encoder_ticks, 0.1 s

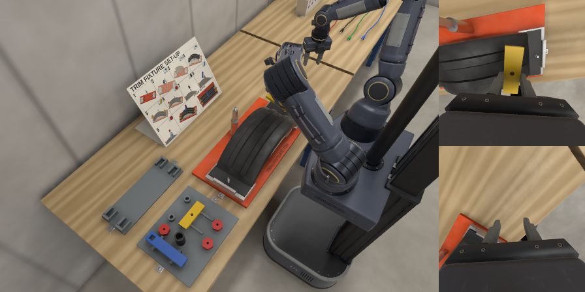R joints 8 11 -5 113 -23 54 -134, 380 -321 172, 0 0 -100, -72 -70 0, 50. L joints -11 40 39 103 -42 67 56, 374 -15 182, 0 1 -100, -24 -97 -1, 35. Torso joints 579. Base. Camera 66 834 1046, 35 -48 -80, -81 -58 -1
2138,2177,1991,3328,1786,2661,529,50,1928,2505,2489,3223,1571,2815,2688,35,579,0,0,2048

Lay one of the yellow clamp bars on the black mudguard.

2139,2177,1991,3328,1787,2661,528,50,1824,2590,2439,3169,1558,2785,2837,1,579,0,0,2048
